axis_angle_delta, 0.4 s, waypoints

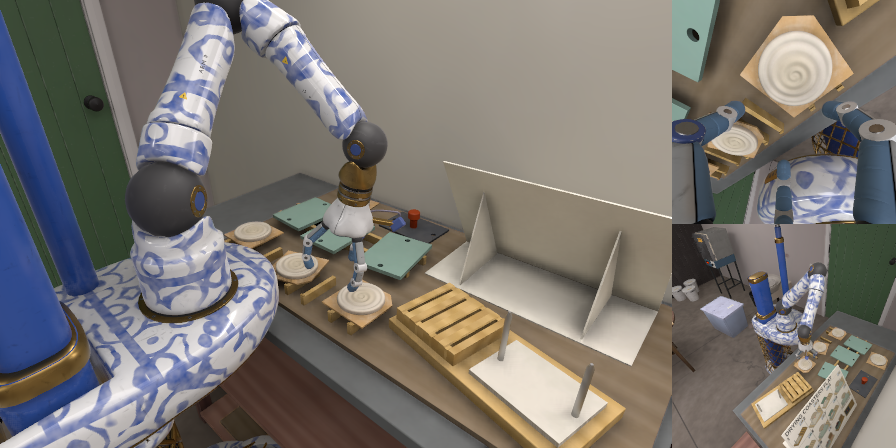R 317 -92 889, -12 17 -98, -97 -23 8, 95, tips 0 -56 147, 48 27 147, -48 27 147. Base. Camera -169 -596 1360, 61 64 -47, 71 -71 -4

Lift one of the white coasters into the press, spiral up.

position: -1.4 0.3 -3.4; rotation: -0.04 0.31 -0.95 5.2; gripper: 9.5; thumb: 0.0 0.0 0.0; index: 0.0 0.0 0.0; middle: 0.0 0.0 0.0
base: 0.0 0.0 0.0
